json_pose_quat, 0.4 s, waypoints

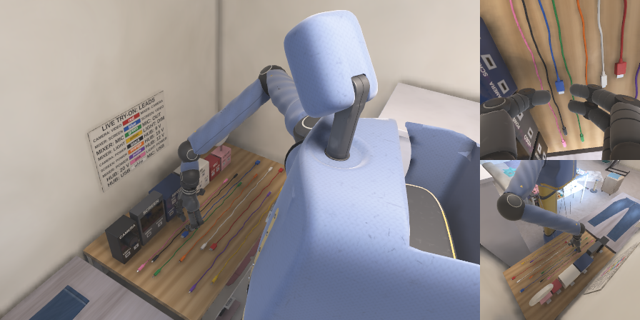R 559 -432 66, 7 10 -99, -85 53 0, 29, tips 0 -27 159, 15 25 160, -15 25 160. Base. Camera 96 514 1234, 19 -76 -61, -96 -28 4
{"arm": {"position": [0.559, -0.432, 0.066], "rotation": [0.052, -0.484, 0.873, 0.026], "gripper": 0.029, "thumb": [0.000, -0.027, 0.159], "index": [0.015, 0.025, 0.160], "middle": [-0.015, 0.025, 0.160]}, "base": [0.000, 0.000, 0.000]}

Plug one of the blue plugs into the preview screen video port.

{"arm": {"position": [0.562, -0.431, 0.040], "rotation": [0.032, -0.591, 0.806, 0.020]}}
